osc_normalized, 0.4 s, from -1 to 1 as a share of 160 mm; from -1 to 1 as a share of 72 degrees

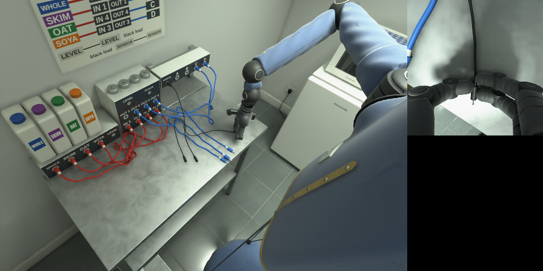R 478 -378 2, 1 0 -100, 48 -88 0, 3, tips 0 -14 158, 15 10 160, -15 13 160. Base. Camera 244 391 898, 31 -55 -77, -80 -59 10

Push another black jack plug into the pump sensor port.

[0.027, 0.016, 0.203, -0.016, 0.029, -0.044, 1.00, 0.000, 0.000, 0.000, 0.000, 0.000, 0.000, 0.000, 0.000, 0.000, 0.000, 0.000, 0.000]
